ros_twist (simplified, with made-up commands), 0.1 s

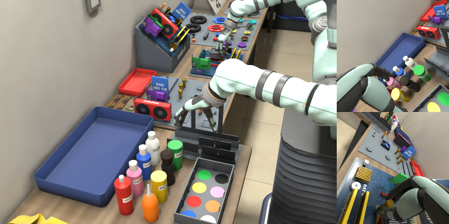R 524 -385 64, 0 0 -100, 51 86 0, 14, tips 13 25 105, 20 51 106, 6 52 106. L 425 406 234, -6 0 -100, -100 -1 6, 81, tips 13 10 103, 18 -89 104, 3 -90 105. Base. Camera 216 1151 841, 30 -76 -58, -94 -34 -4

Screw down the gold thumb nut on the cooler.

right_twist: {linear: {x: 0.000, y: 0.000, z: 0.000}, angular: {x: -0.03, y: 0.02, z: -1.79}}
right_gripper: {position: 0.000}
right_thumb: {thumb_x: 0.013, thumb_y: 0.067, thumb_z: -0.029}
right_index: {index_x: 0.000, index_y: -0.020, index_z: -0.010}
right_middle: {middle_x: 0.000, middle_y: -0.024, middle_z: -0.008}
left_twist: {linear: {x: -0.005, y: 0.001, z: 0.002}, angular: {x: 0.00, y: 0.00, z: 0.00}}
left_gripper: {position: 0.081}
left_thumb: {thumb_x: 0.000, thumb_y: 0.000, thumb_z: 0.000}
left_index: {index_x: 0.000, index_y: 0.000, index_z: 0.000}
left_middle: {middle_x: 0.000, middle_y: 0.000, middle_z: 0.000}
cmd_vel: {linear: {x: 0.000, y: 0.000}, angular: {z: 0.00}}
